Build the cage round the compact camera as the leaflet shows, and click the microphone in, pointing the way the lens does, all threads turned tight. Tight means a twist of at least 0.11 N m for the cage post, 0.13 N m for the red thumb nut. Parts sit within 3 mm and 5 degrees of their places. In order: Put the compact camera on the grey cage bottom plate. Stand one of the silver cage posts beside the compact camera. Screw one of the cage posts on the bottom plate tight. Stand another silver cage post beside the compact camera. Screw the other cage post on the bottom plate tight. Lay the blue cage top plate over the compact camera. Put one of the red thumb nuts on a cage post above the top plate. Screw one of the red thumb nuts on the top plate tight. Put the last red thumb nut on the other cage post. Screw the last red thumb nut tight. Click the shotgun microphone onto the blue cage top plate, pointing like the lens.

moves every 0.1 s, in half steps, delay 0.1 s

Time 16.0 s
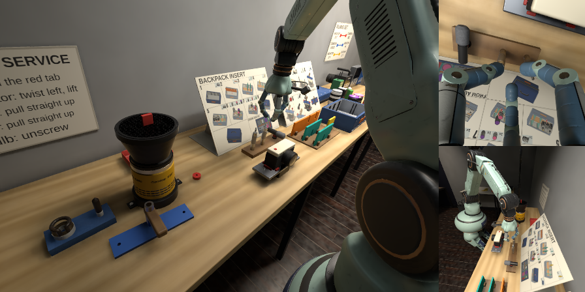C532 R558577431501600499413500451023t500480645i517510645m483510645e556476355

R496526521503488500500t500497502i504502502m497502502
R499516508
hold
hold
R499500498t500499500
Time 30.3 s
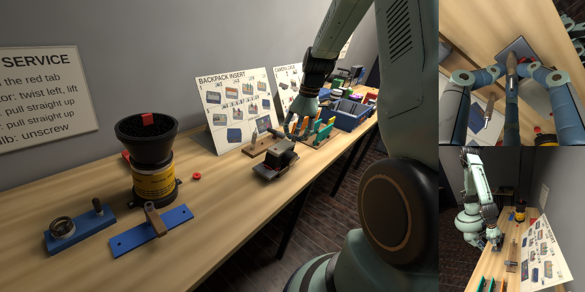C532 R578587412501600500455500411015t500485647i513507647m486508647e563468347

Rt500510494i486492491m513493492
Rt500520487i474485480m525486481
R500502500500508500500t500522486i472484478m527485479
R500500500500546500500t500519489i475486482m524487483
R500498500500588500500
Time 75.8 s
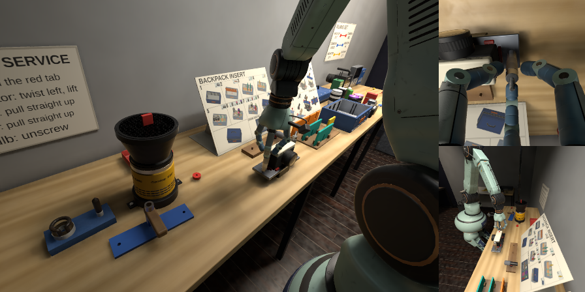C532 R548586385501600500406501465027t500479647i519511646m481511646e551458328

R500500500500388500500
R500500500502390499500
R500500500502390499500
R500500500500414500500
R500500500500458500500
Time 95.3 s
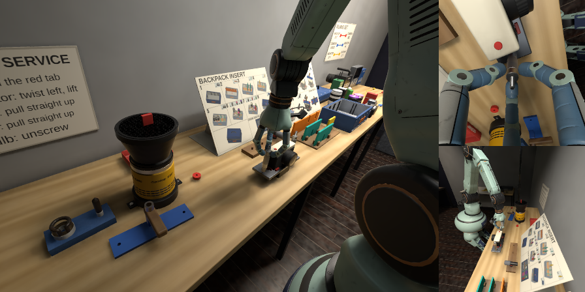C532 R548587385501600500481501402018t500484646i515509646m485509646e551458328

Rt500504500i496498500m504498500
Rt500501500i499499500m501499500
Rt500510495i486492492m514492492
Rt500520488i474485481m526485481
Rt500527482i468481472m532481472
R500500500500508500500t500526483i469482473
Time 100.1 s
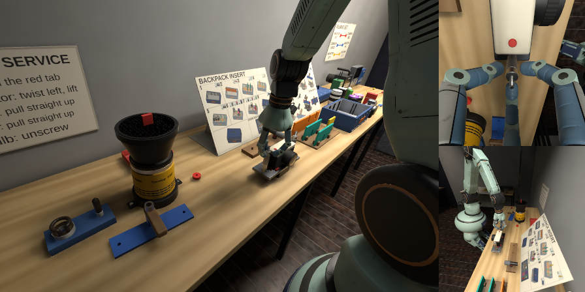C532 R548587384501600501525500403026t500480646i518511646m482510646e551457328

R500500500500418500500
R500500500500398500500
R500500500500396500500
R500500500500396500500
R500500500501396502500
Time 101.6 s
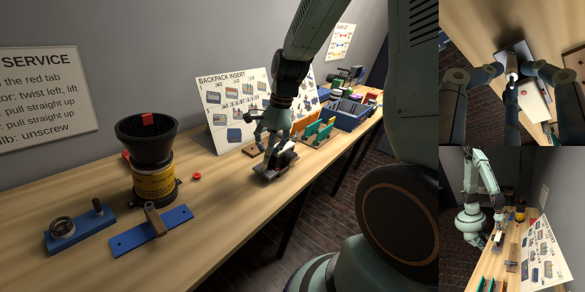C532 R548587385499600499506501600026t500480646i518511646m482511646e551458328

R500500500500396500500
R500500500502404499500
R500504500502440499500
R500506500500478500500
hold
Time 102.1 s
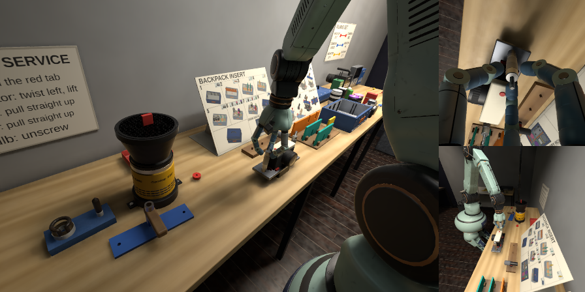C532 R548587384500600499443501582025t500480646i518511646m482510646e551458329

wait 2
Rt500504501i496498501m503498501
hold
Rt500505500i496498500m503498500
Rt500506500i495497500m505497500
Rt500506500i495497500m505497500
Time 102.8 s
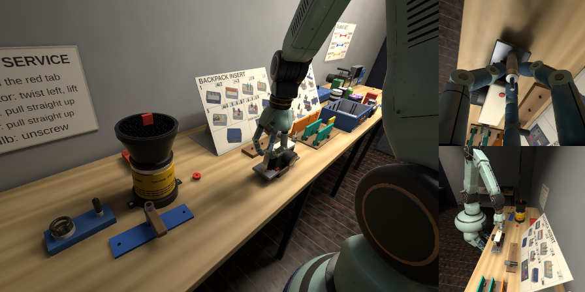C532 R548587384500600499443501582017t500484647i515509647m486508647e551458329

Rt500501500i495497500
Rt500506497i492495496m507496496
Rt500517490i479488486m520488486
Rt500527483i469482474m530483475
Rt500528481i467481471m532481472
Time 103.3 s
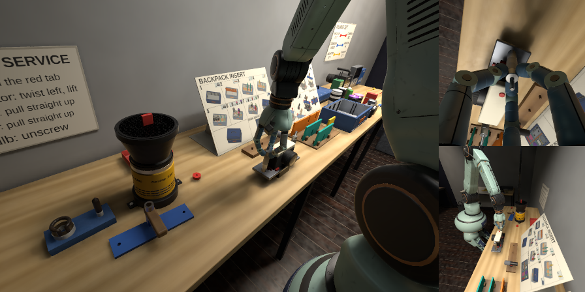C532 R548587384500600499444501583011t500487647i512507647m488507647e551458329

R500500500500522500500
R500500500500558500500i468481472
R500498500500584500500
R500498500500592500500
R500498500500592500500
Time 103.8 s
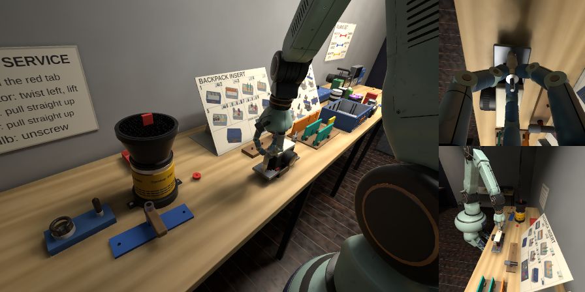C532 R548588384500600499486501599010t500487646i511507646m489507646e551458329

R500498500500592500500
R500498500500594500500
R500498500498592501500
R500498500498592501500
R500498500500594500500
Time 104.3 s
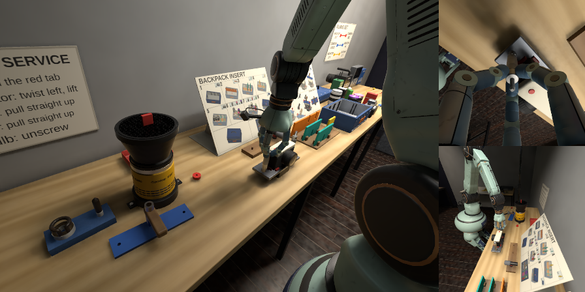C532 R548588384499600500566501575010t500487646i511507646m489507646e551458329

R500498500500594500500
R500498500500594500500
R500498503500580500500t500526483i465485472m528479474
R498498504500560500500i463488471m525477475
R499498506500546500500
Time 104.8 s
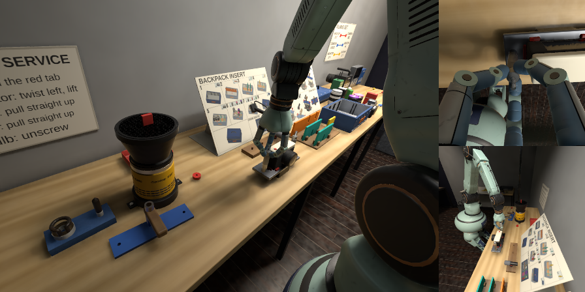C532 R548588384499600500600501504010t500488646i516502647m494510645e551458329

R501498504500538500500i461490471m523475475
R501498504502532499500i462491472m523473475
R503498503502528499500
R503496503500522500500t501526483i461493472m521471475
R503496503500520500500
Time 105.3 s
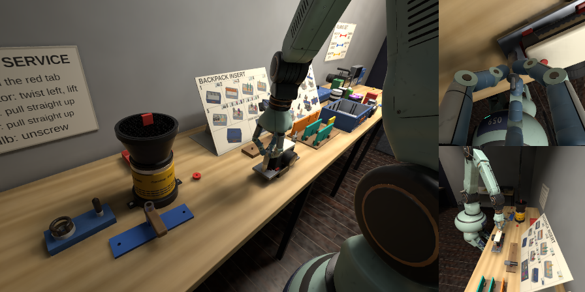C532 R547588384500600501596500473010t500488646i515501646m494511645e551458329

R503498503500516500500t501526483i461494472m520469474
Rt501526483i461495472
Rt501526483i460496472m520468474
Rt502526483
Rt502526483i460496472m520467473
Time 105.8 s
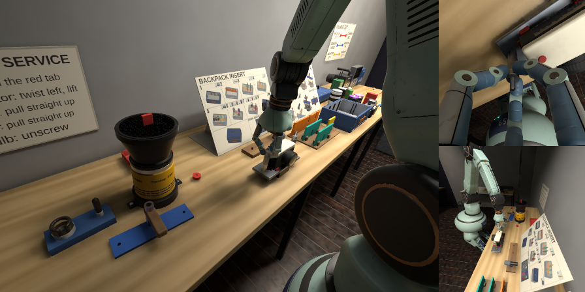C532 R547588384500600500594500465011t500487646i515501646m494511645e551458329

Rt501514493i478494487m515483487
Rt500501500i500499500m501500500
Rt500498500i502501500m498501500
Rt500496500i503503500m496502500
R501498502t500494499i505506500m492501500
Rt500493499i503507500m491501500
Rt500495500i501506501m492499501
Rt500498501i501505501m495498501
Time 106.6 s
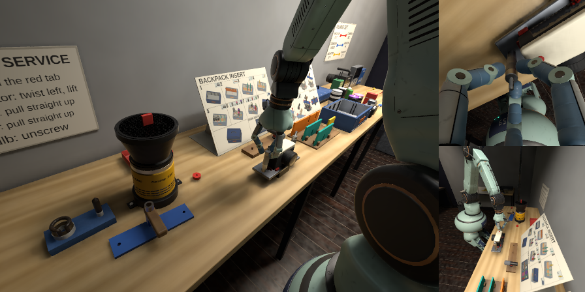C532 R548587385500600501594500465024t500479646i518506646m485513646e551458329

Ri501506501
hold
R500500500i502506501
R500498500
Ri503504502
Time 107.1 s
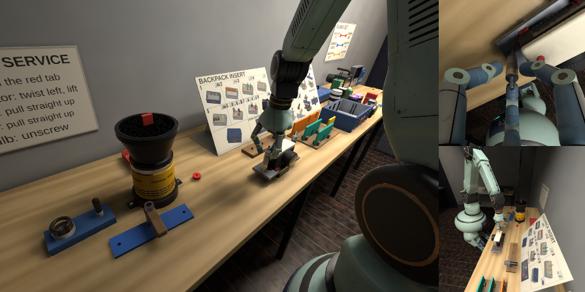C532 R547587384500600501594500465027t500478647i517511646m481511647e551458328

R500498500i504503502
R500498500i504502502
Ri504501501
hold
Ri503500501
Ri503500501
R501490502500496500500t500489500i515506501m490505500
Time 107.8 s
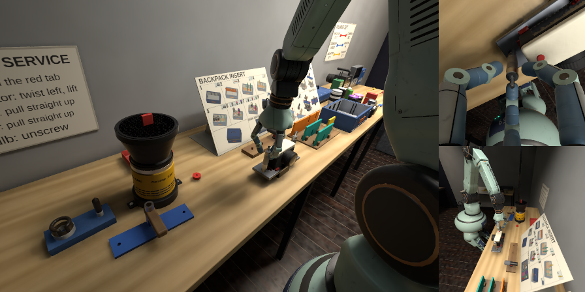C532 R547587384500600500594500465028t500478647i518512647m481511647e551457328

R501472502500490500500t500485500i520509500m486507500
R496452495500480500500i515507499
R490438490500466500500i504503499m493504500
R474432480500450500500i498499500
R452430467500436500500i497499500
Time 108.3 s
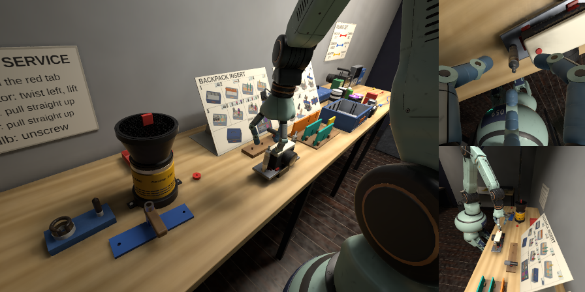C532 R546575383500600501599500484059t500464647i535520647m468518647e552453317

R438434455500422500500
R430438449500414500500
R429442447498410501500
R427444449498410501500
R426446447498408501500
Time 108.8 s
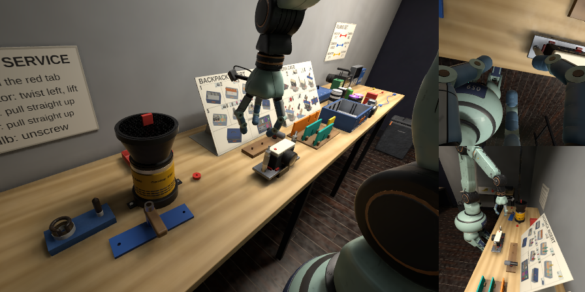C532 R529558371500600501582500557058t500463647i533519647m468518647e555449300

R424446445498406501500
R426446447498408501500
R424448445498408501500
R423448444498406501500
R426448447498408501500
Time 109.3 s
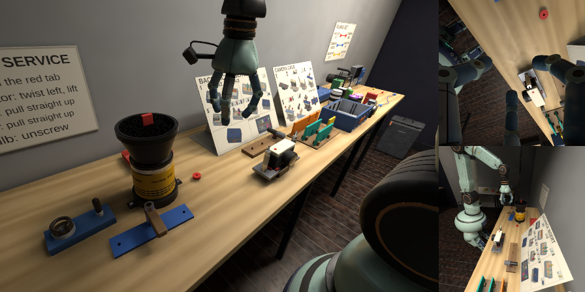C532 R508543357500600501510499600058t500463647i533519647m468518647e560448293

R424452448497410500500
R422456445497410500500
R419472442498408501500
R417496439498406501500
R422528445498408501500
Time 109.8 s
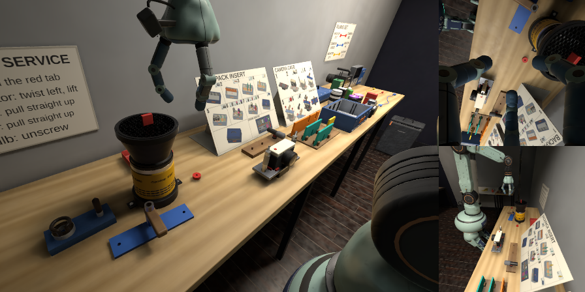C532 R488533342500600501431500572058t500463647i533519647m468518647e557448297

R435560455498408501500
R451584468498408501500
R465598477498408501500
R476602483498412501500
R486602489498418501500
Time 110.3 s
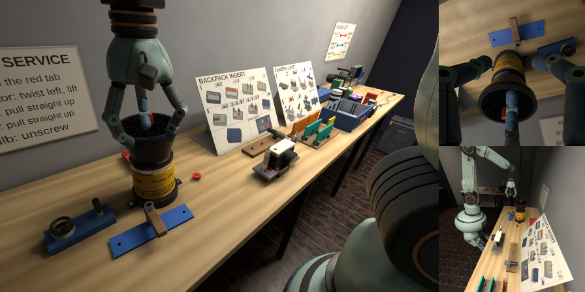C532 R474552332501600500400501495058t500463647i533519647m468519647e544451303

R492596494500428503500
R495582497500444503500
R499564498501460502500
R500548500501474502500
R500530500500484500500
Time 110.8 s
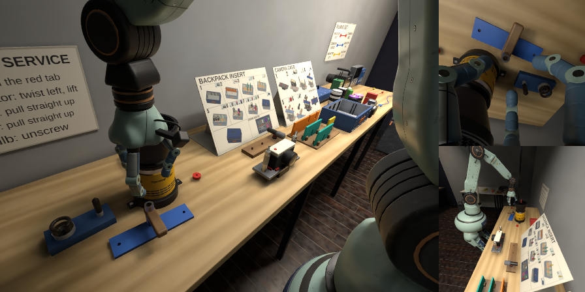C532 R472574331501600500417501444058t500463647i533519647m468519647e533455308

R500512500
hold
hold
R500518500
R500538500
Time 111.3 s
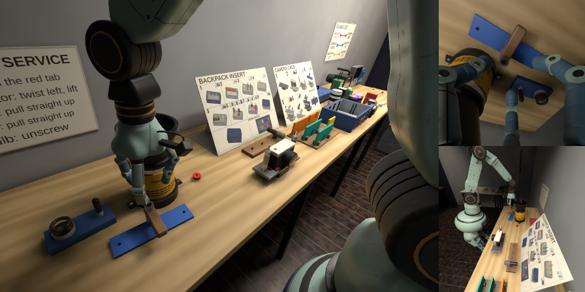C532 R472577331501600500420500440058t500463647i533519647m468519647e531456308

R498552501
R498556501
R500550500
R500536500501502502500
R500520500
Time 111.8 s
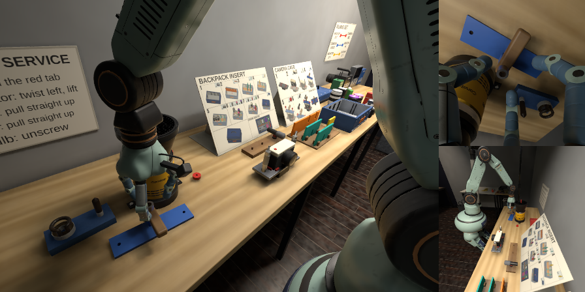C532 R472590331501600499420501440058t500463647i533519647m468519647e523461312

hold
hold
hold
R499512498
R499526498
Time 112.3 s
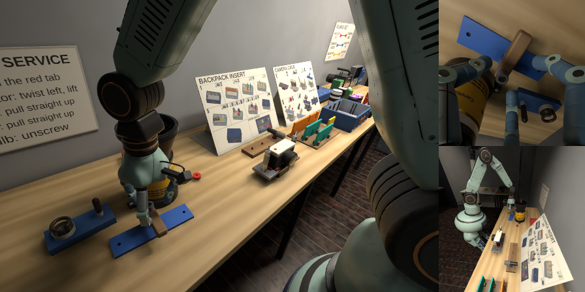C532 R471592331500600500419500441058t500463647i533519647m468519647e522462312

R500536500
R501540502
R500536500500498500500
R500528500
R500516500500500500500
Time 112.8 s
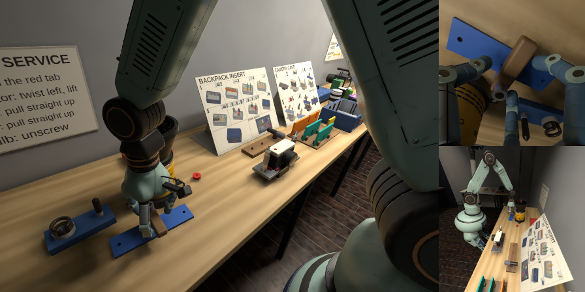C532 R471602331501600500420500440058t500463647i533519647m468519647e516466315

hold
hold
hold
Rt500513502i489494500m511494500
Rt500509504
Rt500511503
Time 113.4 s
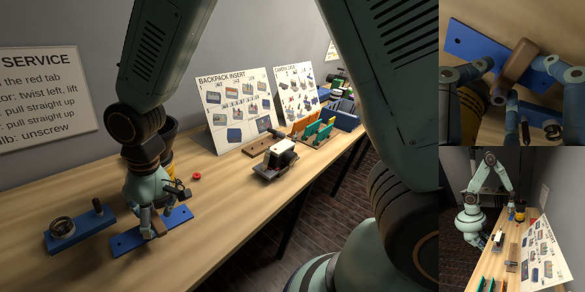C532 R471602331501600500420500440043t500471649i526515647m474515647e515466315

Rt500515499i495496499m506496499
Rt500519496i498498500m506496499
Rt500520495i498498500m506495499
Rt500522492i498496499m505492498
Rt500525489i497492498m505489496
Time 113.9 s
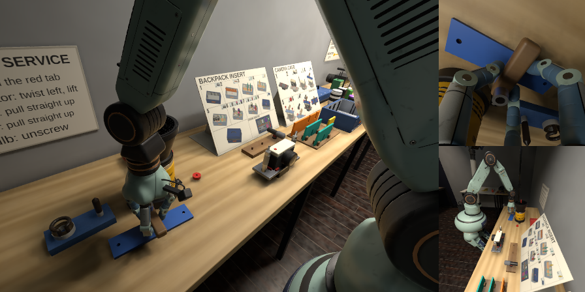C532 R471602331501600500420500440032t500482651i522517648m479516648e515466315

Rt500528485i496487497m504485495
Rt500529484i495483496m503483495
Rt500529483i494481494m504482494
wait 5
R500478500
R500454500
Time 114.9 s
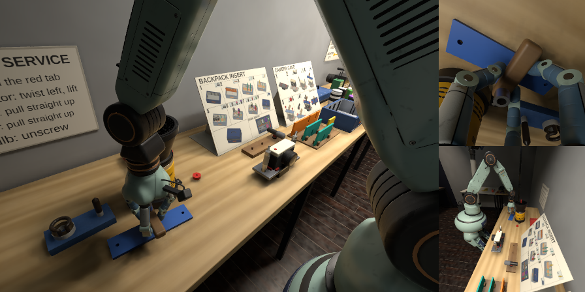C532 R471602331501600500420501440031t500483650i522517647m479517646e516466315

R502434499
R503418500
R501402502
R504394502
R507390505500506500500
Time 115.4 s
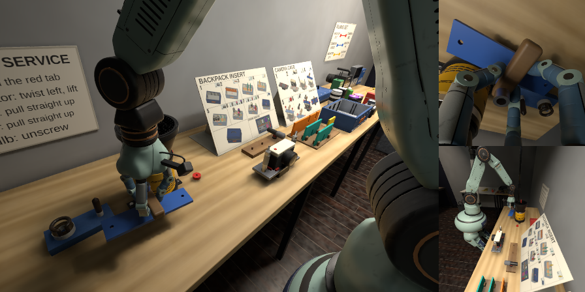C532 R472581331500600500420500440031t500483650i522517647m479517646e531456308

R509390505499514498500
R512390508499524498500
R514388511500536500500
R520392515500548500500
R525392518499560498500
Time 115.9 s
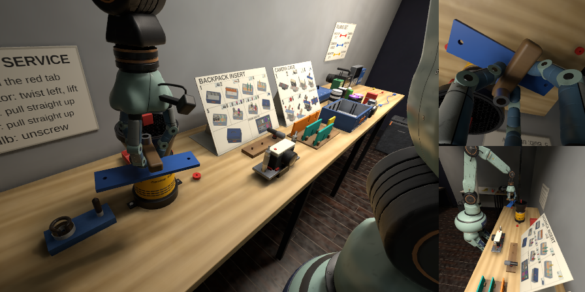C532 R475551333500600500409500460031t500483650i522517647m479517646e549450302

R536400525499568498500
R548410533499570498500
R565430545499572498500
R577456553499574498500
R583494561500574497500
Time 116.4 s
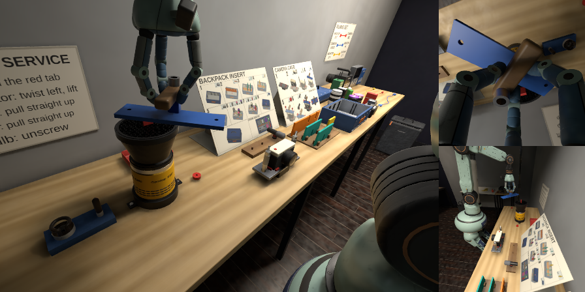C532 R489528342500600499403500522031t500483650i522517647m479517646e561448295

R585524563502572499500
R583538564502572499500
R582542562500572497500
R583546564500574497500
R580548564502572499500
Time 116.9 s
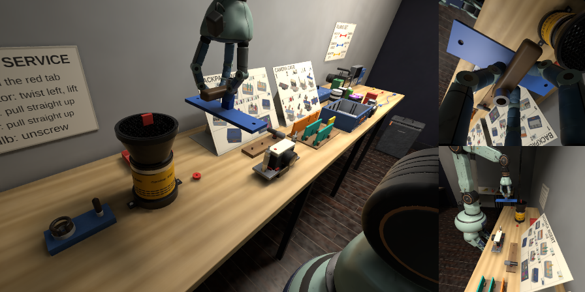C532 R511535358499600498438501578031t500483650i522517647m479517646e560448292

R582548565502572499500
R580546566502572499500
R580546569500572497500
R580546569500572497500
R578546568500572497500
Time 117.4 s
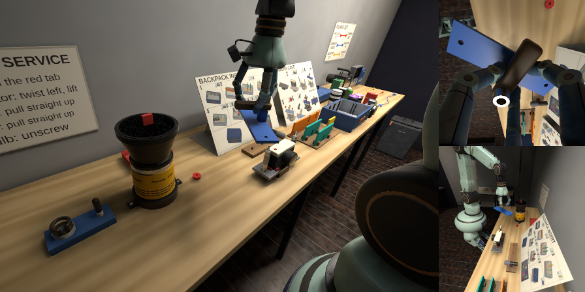C532 R533547375498600498500502600031t500483650i522517647m479517646e555449301

R580548569502572499500
R577548569503570497500
R573546567502564496500
R564544559500554497500
R553538549502542499500
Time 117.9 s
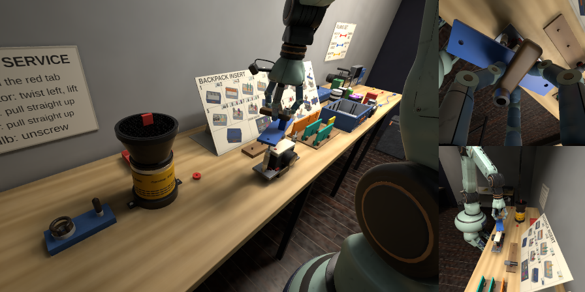C532 R553560393499600499559501581031t500483650i522517647m479517646e555454320

R540530537502528499500
R529524526502518499500
R516514513
hold
hold
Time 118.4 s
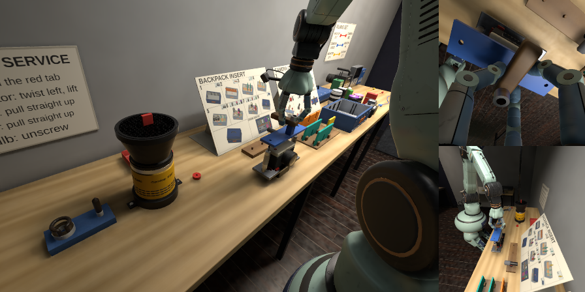C532 R561566400499600500574501568031t500483650i522517647m479517646e556456327

hold
R500510500
R500520500
R500528500
R500530500
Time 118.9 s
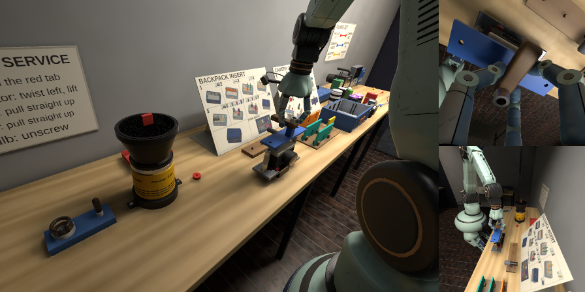C532 R561569400499600500573500568031t500483650i522517647m479517646e556457329

R500526500500502500500
R500518500
R500510500
hold
hold
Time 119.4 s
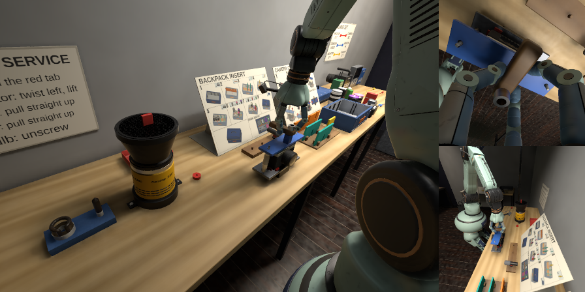C532 R561574400499600500574500567031t500483650i522517647m479517646e556458331

R500504500t500505498i500497500m500498500
Rt500500501i499500500m501500500
Rt500498500i502501500m498501500
Rt500497499i504501500m496501500
Rt500486497i510503500m489503500
Rt500476496i523508499m476509500
Rt500478497m478508500
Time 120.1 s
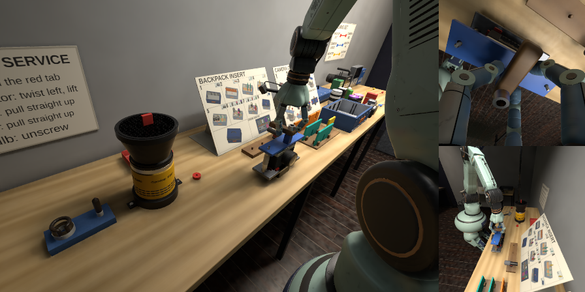C532 R561575400499600500574501567047t500473649i528520647m473520646e556459331

Rt500488499i510503500m489504500
Rt500497500i499498500m501498500
Rt500501500i493496500m507495500
hold
hold
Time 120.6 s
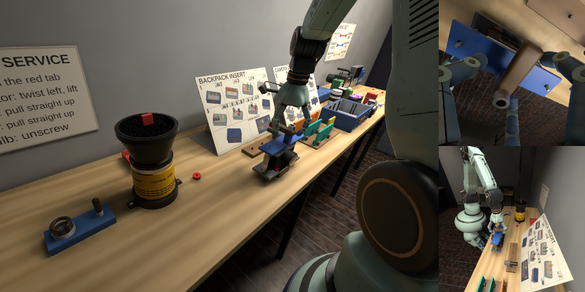C532 R561575400499600500574500567072t500457647i539523647m461523647e556458331

Ri499499500
hold
R503500500
R507500505
R506500508
R504500505
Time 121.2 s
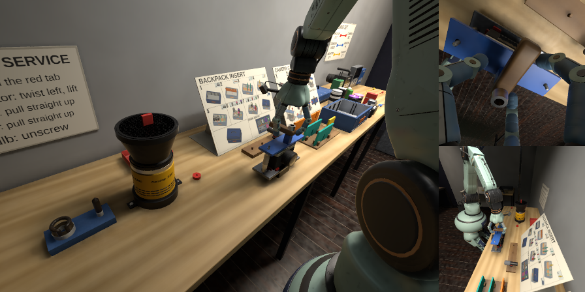C532 R562575401499600500574500567069t500458647i537521647m463521647e557459332

hold
hold
hold
R500480500t500512500i490494500m510494500
R499458498
R492442491500498500500t500512500i490494500m511494500
